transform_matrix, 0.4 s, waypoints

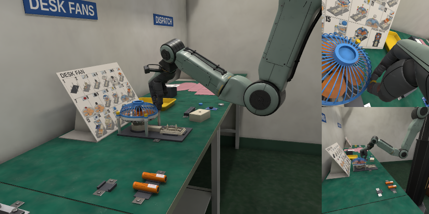R 591 -181 899, 3 -4 -100, 70 -71 5, 0, tips 19 43 148, 22 67 150, 8 54 76, -13 51 67. Base. Camera 180 750 1156, 38 -89 -25, -92 -38 -6
matrix: 0.713 0.700 0.030 0.591 0.701 -0.712 -0.042 -0.181 -0.008 0.051 -0.999 0.899; gripper: 0.000; thumb: 0.019 0.043 0.148; index: 0.022 0.067 0.150; middle: 0.008 0.054 0.076; ring: -0.013 0.051 0.067
base: 0.000 0.000 0.000

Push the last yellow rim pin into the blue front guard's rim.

matrix: 0.703 0.710 0.034 0.589 0.711 -0.702 -0.037 -0.180 -0.002 0.051 -0.999 0.897; thumb: 0.027 0.078 0.131; index: 0.029 0.033 0.131; middle: 0.008 0.055 0.075
